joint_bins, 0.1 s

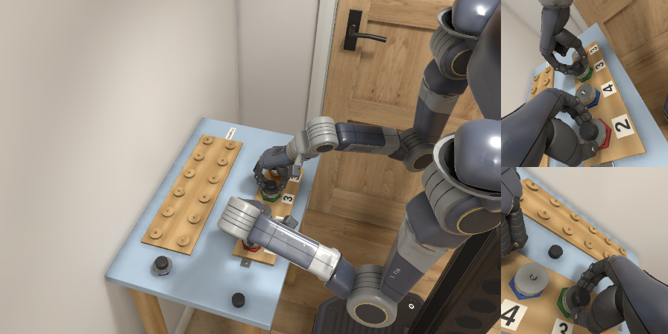R joints -16 6 -16 104 -21 -81 38, 441 -61 57, -1 0 -100, 99 -13 -1, 31, tips 14 23 124, 24 70 126, 6 70 125, -11 43 56, -22 42 51. L joints 20 19 -24 89 44 -94 -68, 444 107 54, 0 0 -100, -19 98 0, 31, tips 15 -23 124, 24 -70 125, 6 -69 125, -10 -42 56, -22 -42 51. Torso joints 646. Base. Camera 257 710 935, 21 -67 -72, -95 -30 0

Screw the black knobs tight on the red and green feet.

138 127 134 129 160 134 77 84 128 128 128 128 128 128 128 128 128 128 128 128 128 128 128 125 115 129 142 108 144 161 85 128 128 128 128 128 128 128 128 128 128 128 129 128 128 129 128 128 128 128
